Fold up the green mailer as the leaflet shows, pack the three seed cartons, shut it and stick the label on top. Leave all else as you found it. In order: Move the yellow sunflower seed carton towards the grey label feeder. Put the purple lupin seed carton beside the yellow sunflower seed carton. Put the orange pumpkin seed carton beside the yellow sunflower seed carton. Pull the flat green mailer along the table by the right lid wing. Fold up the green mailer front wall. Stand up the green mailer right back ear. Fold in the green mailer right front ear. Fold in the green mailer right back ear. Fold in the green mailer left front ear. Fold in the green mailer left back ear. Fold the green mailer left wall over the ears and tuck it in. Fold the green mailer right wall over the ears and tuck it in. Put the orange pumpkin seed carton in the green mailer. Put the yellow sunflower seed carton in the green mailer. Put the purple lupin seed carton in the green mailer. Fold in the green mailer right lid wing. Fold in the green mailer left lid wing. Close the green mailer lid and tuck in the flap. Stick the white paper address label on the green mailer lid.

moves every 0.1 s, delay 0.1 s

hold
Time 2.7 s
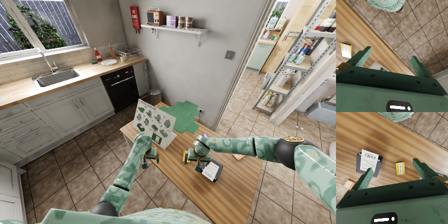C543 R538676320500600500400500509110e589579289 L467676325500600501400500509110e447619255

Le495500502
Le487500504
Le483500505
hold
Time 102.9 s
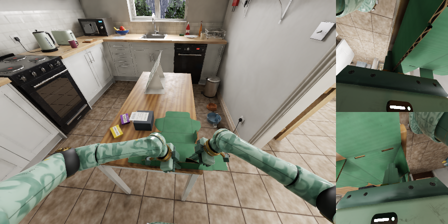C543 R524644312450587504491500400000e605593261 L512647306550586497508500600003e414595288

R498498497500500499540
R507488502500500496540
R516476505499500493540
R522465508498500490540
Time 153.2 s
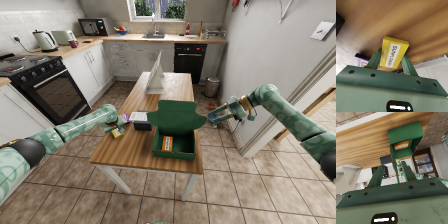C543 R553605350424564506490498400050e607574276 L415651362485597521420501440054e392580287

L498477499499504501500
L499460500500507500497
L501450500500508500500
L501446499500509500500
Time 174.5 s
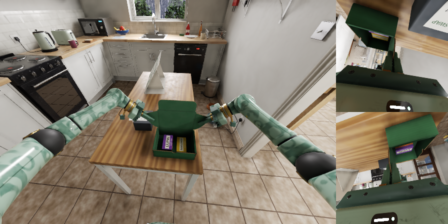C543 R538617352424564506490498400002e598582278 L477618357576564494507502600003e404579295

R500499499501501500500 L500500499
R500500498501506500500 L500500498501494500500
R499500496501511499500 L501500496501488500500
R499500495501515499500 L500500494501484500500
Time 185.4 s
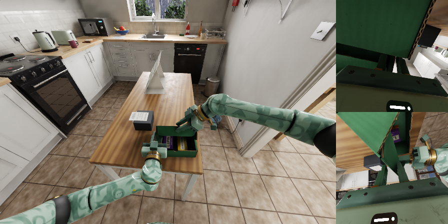C543 R507611337433574508491503400027e600560287 L484625341506509599400503505025e414614258

L499500498
L498499485
R500502500501500500500 L498497471
R502505499506498499500 L498496464
R503509497511495499500 L496496466e491502481
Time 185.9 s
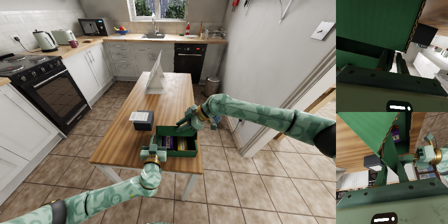C543 R507611337433574509491504400027e600560287 L483624335506509599400503506025e412615254

R504513494515496498500 L487497479e484497488
R503516491518498498500 L477497494e477491494
R501517489519499498500 L471497501e474488497
R500518488519500498500 L471497502500500501510
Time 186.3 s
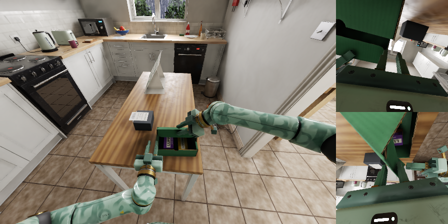C543 R508616334434571523496527404027e605564282 L476623326506509599400503506025e403613248

R500519489519500499500 L480496504500500504500
R500518490519500499500 L490495508500501509500
R500516492517500499500 L494493512501502514500
R500515493515500499500 L493492514501503518500
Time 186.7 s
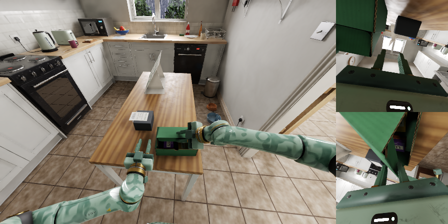C543 R508622330435563541497552415027e608575274 L469621328506510599400494507035e397609250

R500511495511500499500 L492491515501503520500
R500507496507500500515 L493491515501503520500e491488518
R500505495501500500500 L493491515501503519500e491487518
R500505492496500500528 L492491515500503519500e491486517
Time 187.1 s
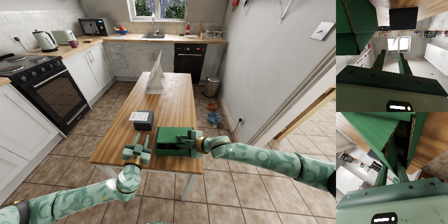C543 R508626329435557550497564423032e608581270 L466618334508510599405470510035e394605255

R500505490491500500500 L492491515500503519500e491486515
R500505490488500501510 L492491514501503519500e492487515
R500505490485500501500 L492492514501503519500e492487514
R500503492484500500500 L492491515501503520500e493486514
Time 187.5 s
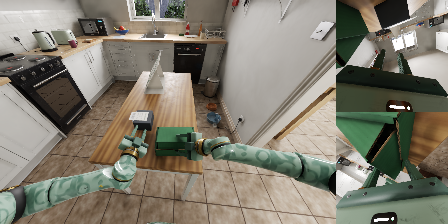C543 R508628325435562544497555417071e608580271 L463614340509511599418445514035e390600262

R499504494486500500500 L492491515501503520500e493485513
R499507495488500500500 L492491515501503519500e493484513
R499510496490500501500 L492491515500503519500
R500510497493500500500 L492492514500502519500
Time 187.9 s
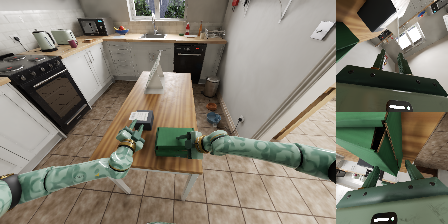C543 R508630322434569531496537407070e608574275 L460611346510513599438423516035e387593268

R500510498496500500500 L492491514501503519500
R500509499 L492491515501503519500
R500508499 L492491515500503520500
R500506499 L492491515500503520500
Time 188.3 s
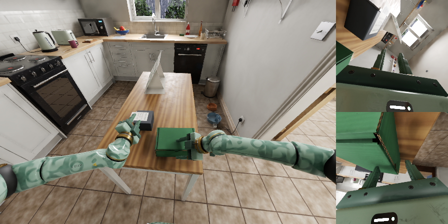C543 R508634322434570526496531405070e606574276 L456607353510515598466408518035e384586273

R500504499 L492491515501503519500e495483511
R500498499500500500500 L493492514501503518500e496483510
R500480500 L493493512500502516500
R500462500 L495494509500502512500
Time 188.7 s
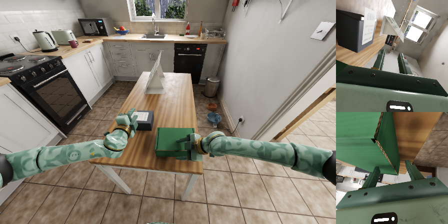C543 R508635321434570526496532405070e606575276 L453604359510517598490402518035e383581276

R503468498499503499500 L497497504500501506500
R508486497497508499500 L499498501
R513497495495512500500
R516498493494515500500
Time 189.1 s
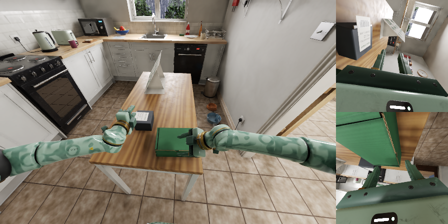C543 R510624321437572529489529405070e610570275 L452603361509518598502402518035e382578277

R517497493494517499500
R517496493494518499500
R517497493494517499500
R518497493493517499500
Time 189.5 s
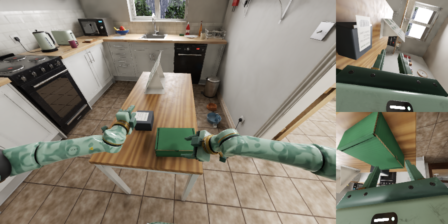C543 R516623318444575536469522407070e613571271 L452603361509518598502402518035e382578278

R518497492493517499500
R518497492494518499500
R517498492494517499500
R518498492493517499500
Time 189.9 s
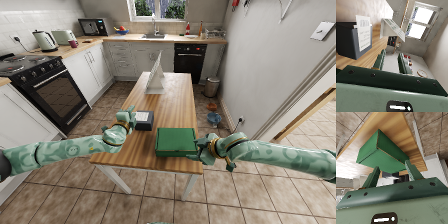C543 R525622315456580542444513418070e617571266 L452603361509518598502402518035e382578278

R518497492493517499500
R518497492493517499500
R518498491493517499500
R518498491494518499500
